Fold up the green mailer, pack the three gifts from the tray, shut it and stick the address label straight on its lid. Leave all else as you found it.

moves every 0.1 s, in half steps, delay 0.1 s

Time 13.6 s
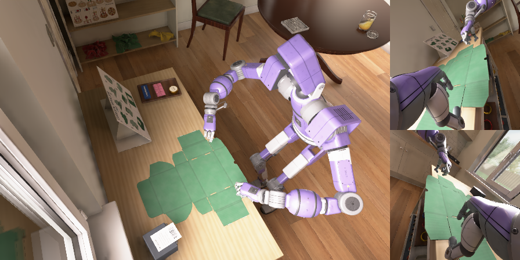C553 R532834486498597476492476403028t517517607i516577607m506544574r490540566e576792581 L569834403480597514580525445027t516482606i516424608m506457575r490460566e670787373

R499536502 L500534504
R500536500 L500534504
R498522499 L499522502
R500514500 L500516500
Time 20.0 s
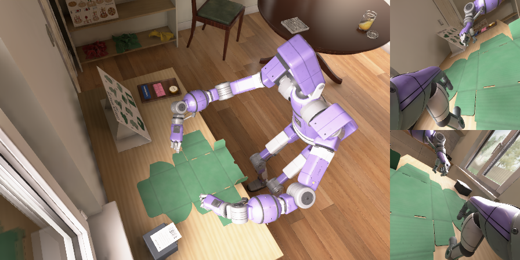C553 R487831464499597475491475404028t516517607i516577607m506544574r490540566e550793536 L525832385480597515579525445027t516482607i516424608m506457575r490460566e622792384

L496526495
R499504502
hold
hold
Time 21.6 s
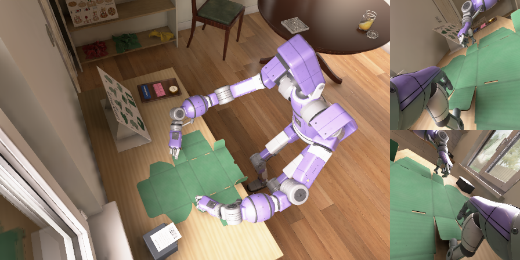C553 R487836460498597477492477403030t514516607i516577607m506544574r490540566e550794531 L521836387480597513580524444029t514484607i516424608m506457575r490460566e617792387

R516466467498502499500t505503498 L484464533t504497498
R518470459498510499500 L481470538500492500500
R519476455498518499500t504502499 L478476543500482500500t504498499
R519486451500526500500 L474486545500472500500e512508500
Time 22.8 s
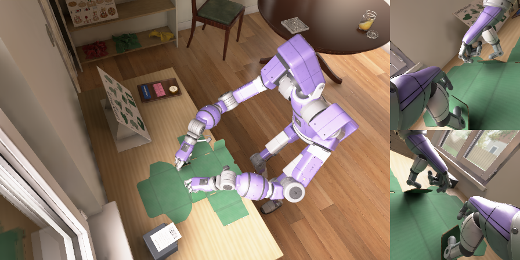C553 R495833437487597480445476420029t517517607i516577607m506544574r490540566e557803526 L509832408476597503596525490028t517483607i516424608m506457575r490460566e617800394

R508542479 L490544520t499501500
R505530489500500500500 L493530512
R502510497t499500500 L498510503
R495478511 L505478489
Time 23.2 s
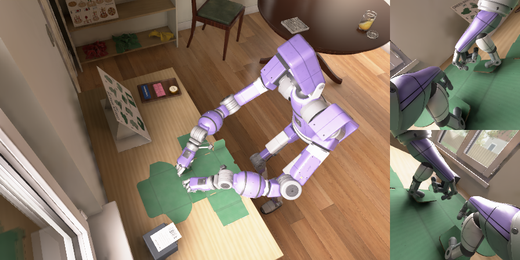C553 R496838434486597480445476420029t516516607i516577607m506544574r490540566e559805523 L507838411476597502597524491029t516484607i516424608m506457575r490460566e616802397

R491456522 L511456479t500499500
R484444533t500501500 L516446467
R481448538e479478534 L517448461
R480452539t501501500 L518450459
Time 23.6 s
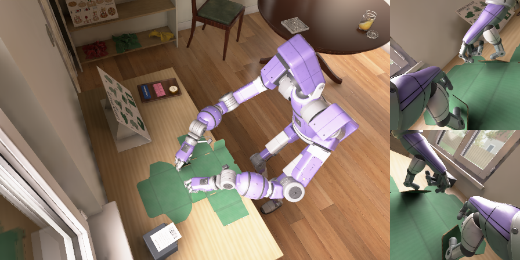C553 R494828440486597480444476420028t515517607i516577607m506544574r490540566e556801528 L510829405475597502596525491028t516483607i516424608m506457575r490460566e619799392

R483456534 L517456466
R488454528 L512456472
R495452520 L512452481
R514446527 L530444493
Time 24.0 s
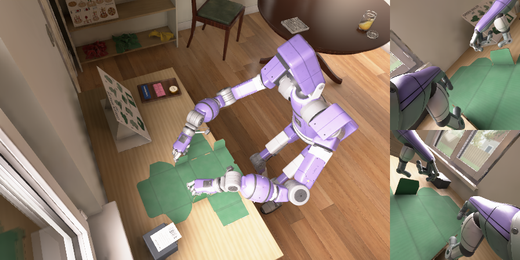C553 R491819446486597480445476420028t516518607i516577607m506544574r490540566e553798533 L513819399475597502596525491028t516483607i516424608m506457575r490460566e620795387

R530446535 L546446502e531484470
R528464527 L537464504
L515486502
hold
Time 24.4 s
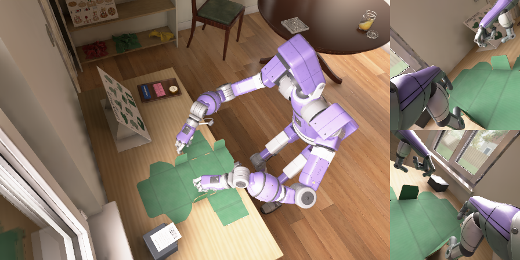C553 R496811451486597480445476420028t516518607i516577607m506544574r490540566e553797538 L520811399475597502596525491028t516483607i516424608m506457575r490460566e625793383

hold
R501504524500484500500 L504504512498514496500t500502501i500498501
R504508550500470500500 L509506527494528494500t499508508i499492508
R501512567500462500500 L511508535494536494500t499511514i499487517
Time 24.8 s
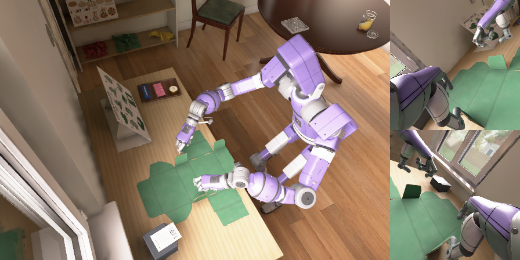C553 R496812455488597479453476415028t516518607i516577607m506544574r490540566e553796543 L521812402478597503596522482032t516486609i516420611m506457575r490460566e624792383

R501512567500462500500 L511508535494536494500t498513515i499487515
R502510565500462500500 L512508533495536492500t500509509
R504510566500462500500 L512508533495536492500t503505503i500498501
R504510566501460498500 L510508532495536492500t501502501
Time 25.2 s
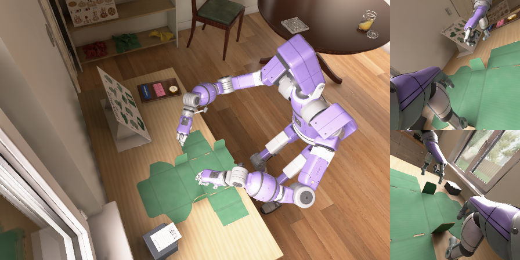C553 R497814467493597477474476407028t516518607i516577607m506544574r490540566e554793550 L523814408482598504590518460052t515499624i515407626m506457575r490460566e623791383

R504510566501460498500 L511510535495536492500
R504510566498460499500 L511510535495538492500
R504514566500462500500 L510512532494536494500
R503520563500462500500 L509516531494536494500
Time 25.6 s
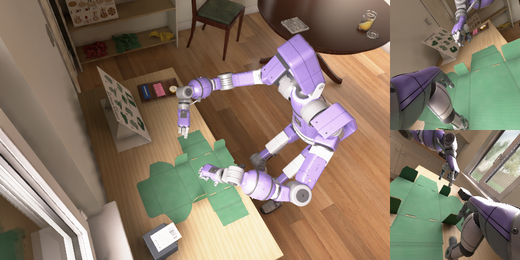C553 R498817483501597475504475403028t516518607i516577607m506544574r490540566e554790556 L526816416489599504575511435053t515500625i515407625m506457575r490460566e618789384

R505528557501462498500 L507520530495536492500
R504540547501462498500 L503524525495536492500
R506552536502462501500 L502528523494536494500
R506562525502466501500 L503532518494536494500
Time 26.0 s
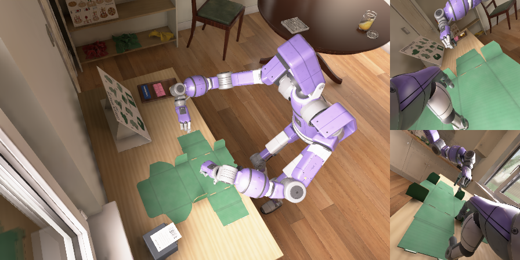C553 R499823492507597476527475407028t516518607i516577607m506544574r490540566e552789554 L527820421494600502558505419053t515500625i515407625m506457575r490460566e613788387

R505564515502474501500 L500532514495534492500
R502566508 L498536511495534492500
R500566507502494501500 L495536508494534494500
R501552503 L497536508496526495500
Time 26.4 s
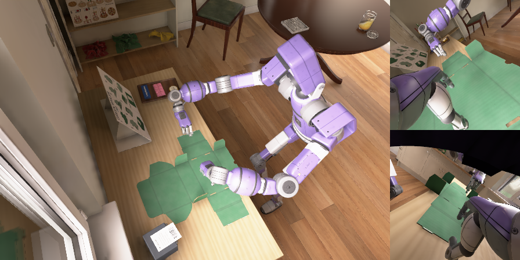C553 R500838495510597478541476412028t516518607i516577607m506544574r490540566e550790546 L527828424499600499534499406053t515500625i515407625m506457575r490460566e605786394

R502534497 L497536508497518498500
R502516497 L497536505
R501506498 L497534505498502499500
L497530505
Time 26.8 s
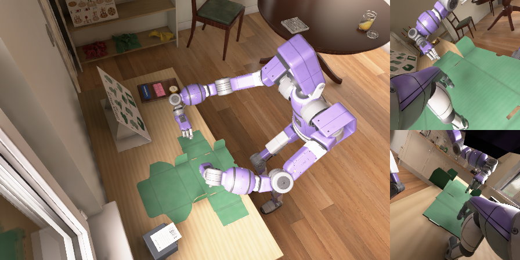C553 R500842495510597478542476412028t516518606i516577607m506544574r490540566e550791545 L527835425500600498526498403053t515500625i515407625m506457575r490460566e602787398

L499524502
L498522499
Rt500499500 L500520500
L500516500
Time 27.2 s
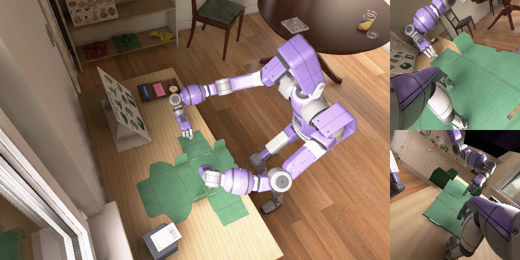C553 R500842495509597479542477412027t516518606i516577607m506544574r490540566e550791545 L526839425500600498526498403053t515500625i515407625m506457575r490460566e602788399

hold
Li500499501
hold
Li500498501
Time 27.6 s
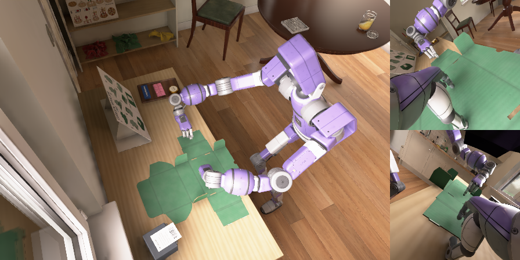C553 R500842495509597479542477412028t516518606i516577607m506544574r490540566e550791545 L526839426500600500526500403053t515500625i515408626m506457575r490460566e602788399

R501506494
R505506489
R507506481t501499500 Li500497499
R508504479
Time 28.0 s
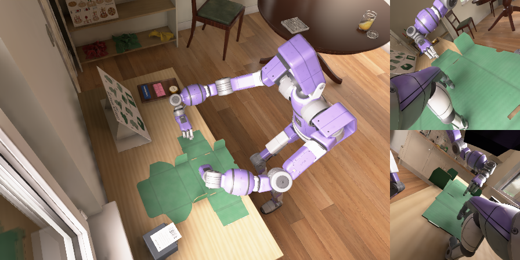C553 R501842494509597479542477412028t516517606i516577607m506544574r490540566e551791545 L526838425500600500526500403052t515500625i515408626m506457575r490460566e602788399

R508494484 Li499496499
R504482490
R504472490 Li499496499
R503468488t500502499
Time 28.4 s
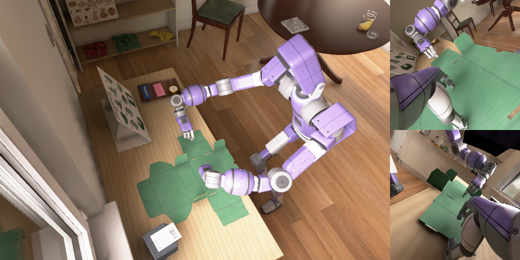C553 R502839492509597479542477412030t517515607i516577607m506544574r490540566e551792546 L526839425500600500526500403053t515500625i515408626m506457575r490460566e602788399

R505466484
R507466481t500504499 Li499495499
R510466476
R512466472
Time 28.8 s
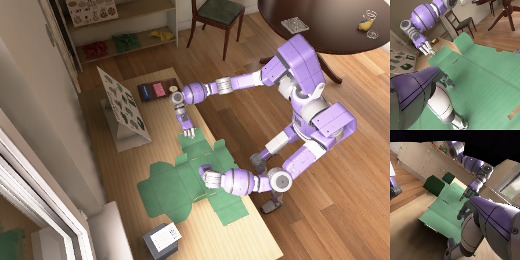C553 R503832490509597479542477412030t517515607i516577607m506544574r490540566e551791547 L526839425500600500526500403053t515500625i515408625m506457575r490460566e602788399

R513468468t499505498
R513476468
R511486474t499504498 Li499495500
R504500486t499503499
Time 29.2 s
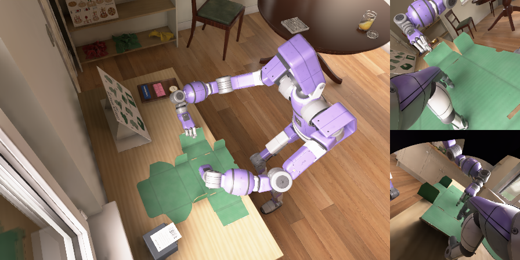C553 R505826485509597479542477412027t517518606i516577607m506544574r490540566e551791548 L527839425500600500526500403053t515500625i515407625m506457575r490460566e602788399

R495520508
R485538528t499500500 Li499495499
R478554543499500497500
R477560545t499499501
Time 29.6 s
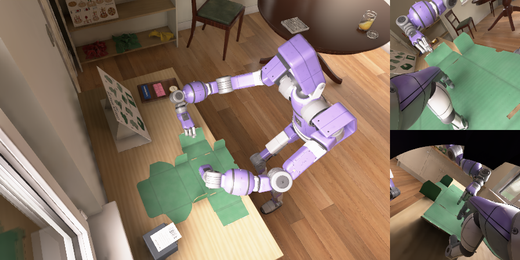C553 R503830489510597479542477412026t516520605i516577607m506544574r490540566e551791548 L527839425500600500526500403053t515500625i515407626m506457575r490460566e602788399

R484556530t499499501 Li499494499
R493548512t500498501
R503532492
R508512479 Li500498500
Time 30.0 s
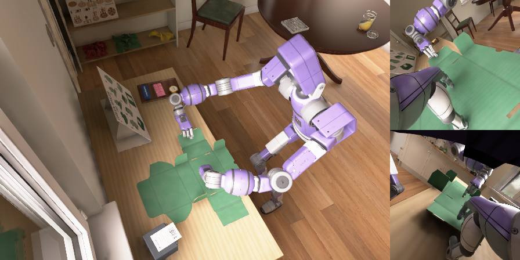C553 R501841493511597478542476412027t516518607i516577607m506544574r490540566e551792544 L527839425500600500526500403054t515500625i515406625m506457575r490460566e602788399

R511502471e505506503 Lt500494501i500506501m500500499r500500499
R511498471 Lt500489501i501512501m500500497r500500497
R509484478 Lt500484500i501517500
R506472483 L501516498t500485500i501517500m500500497r500500497
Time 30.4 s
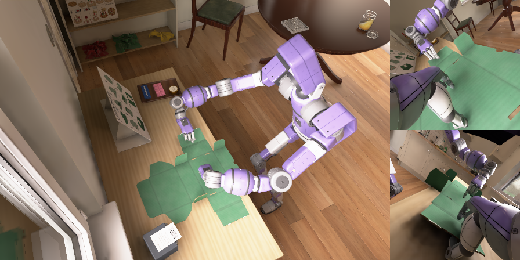C553 R504841488510597479542476412028t516518607i516577607m506544574r490540566e552793545 L526839426500600499526500403046t515494625i515409626m506456572r490460564e602788400

R505460484 Lt500490500i500513501m500500497r500500497
R508456479 Lt500499500i500506501m500500497
R512450472 Lt500503500i500503501m500500497r500500497
R515448465 Lt500506500i500501500m500500497
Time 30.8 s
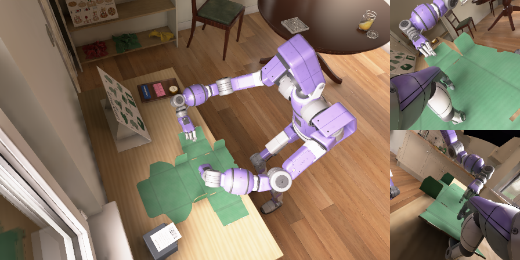C553 R506831484510597479541476412028t516518607i516577607m506544574r490540566e552792547 L526838426500600499526500403038t515487625i515412626m506456568r490460561e601788400

R518446457 Lt500508500i500499500r500499498
R520448453 Li500499500r500499500
R513468468 Lt500506500i500498500m500500502r500499502
R504490486 Lt500504500m500500503r500500503
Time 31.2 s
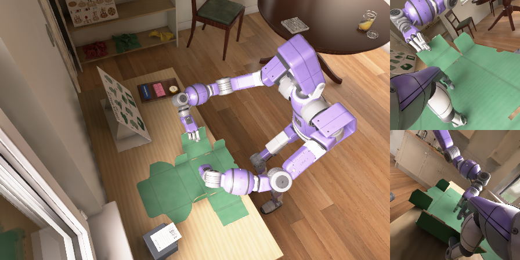C553 R509822477510597479542476412028t516517607i516577607m506544574r490540566e551791546 L526838426500600500526500403046t515494625i515410626m506456567r490459559e602788399

Lt500505499i500496499m500500506r500501506
Rt500500499 Lt500505499m500500506
R501500494 Lt500503499i500495499
R511486474t500500499 Lt500501500
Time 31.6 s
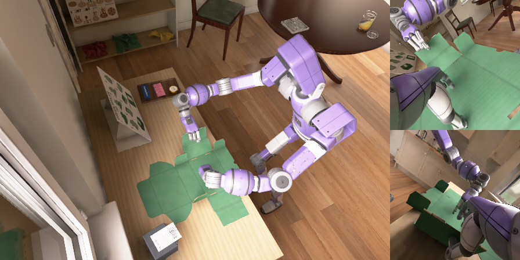C553 R509821476510597479541476412028t516517606i516577607m506544574r490540566e551791545 L526839425500600500526500403052t515500624i515409625m506457574r490460565e602788399

R522472450 Li500495500
R529468435
R532472430 Li500494500
R533484429e496502469
